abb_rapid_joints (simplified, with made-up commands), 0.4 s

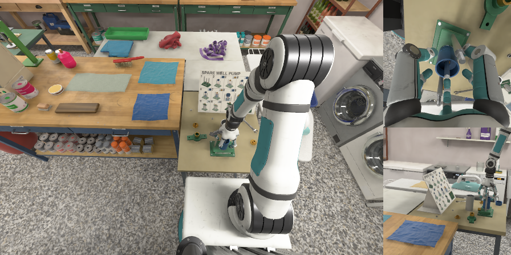R joints 0 33 129 1 18 35, 446 6 124, 0 1 -100, 81 -58 0, 72, tips 0 -43 146, 41 -14 147, 26 36 146, -26 36 147, -41 -14 147. Torso joints 865. Base. Camera 12 189 938, 54 2 -84, 3 -100 0
MoveAbsJ [-0.5,32.7,129.4,1.3,17.8,34.7], v10, fine, tool0;
g_MoveTo 72.0;
Set_thumb [0.0,-43.3,146.3];
Set_index [41.2,-13.6,147.0];
Set_middle [26.1,36.1,146.2];
Set_ring [-26.0,35.7,146.7];
Set_little [-41.1,-13.5,146.6];
Set_torso [865.4];
Set_base [0.0,0.0,0.0];

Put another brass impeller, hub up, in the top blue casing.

MoveAbsJ [-0.4,27.4,130.6,1.1,22.0,34.9], v80, fine, tool0;
g_MoveTo 47.2;
Set_thumb [0.0,-30.2,146.3];
Set_index [26.9,-8.5,146.4];
Set_middle [18.5,24.9,146.2];
Set_ring [-17.6,24.7,146.7];
Set_little [-27.6,-8.7,146.6];
Set_base [-0.1,-0.2,0.0];
